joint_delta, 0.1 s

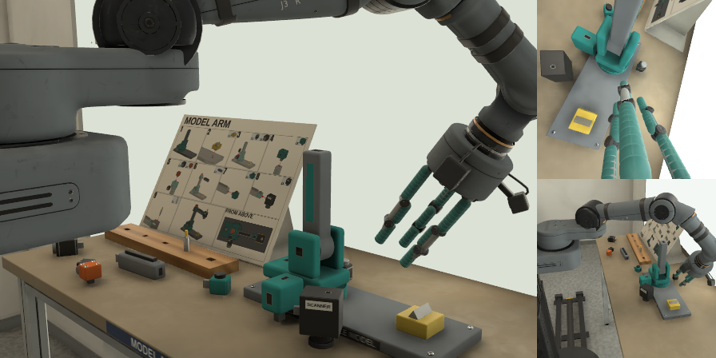R joints 4 27 70 63 3 87 129, 603 -84 110, -7 58 -81, 37 77 52, 43. Torso joints 860. Base. Camera -136 -545 373, 69 70 -19, 71 -71 -1

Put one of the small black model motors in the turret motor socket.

R474491490505510472454500 B500500500
